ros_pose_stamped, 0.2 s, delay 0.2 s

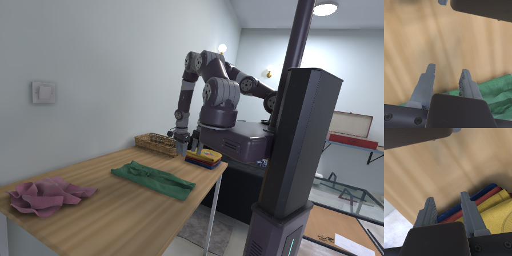R 424 -53 113, -1 14 -99, 100 3 0, 40. L 423 56 113, 0 -14 -99, -100 -3 0, 40. Base. Camera -388 650 463, 77 -61 -19, -59 -79 14
right_pose: {position: {x: 0.4241, y: -0.0530, z: 0.1128}, orientation: {x: -0.695, y: -0.716, z: -0.048, w: 0.053}}
right_gripper: {position: 0.0400}
left_pose: {position: {x: 0.4229, y: 0.0558, z: 0.1134}, orientation: {x: 0.715, y: -0.696, z: 0.050, w: 0.049}}
left_gripper: {position: 0.0399}
base: {forward: 0.0000, left: 0.0000, turn_left: 0.000}

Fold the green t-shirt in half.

right_pose: {position: {x: 0.4249, y: -0.0528, z: 0.1129}, orientation: {x: -0.695, y: -0.716, z: -0.048, w: 0.053}}
left_pose: {position: {x: 0.4235, y: 0.0558, z: 0.1135}, orientation: {x: 0.715, y: -0.696, z: 0.050, w: 0.049}}
base: {forward: -0.0278, left: -0.0065, turn_left: 0.092}
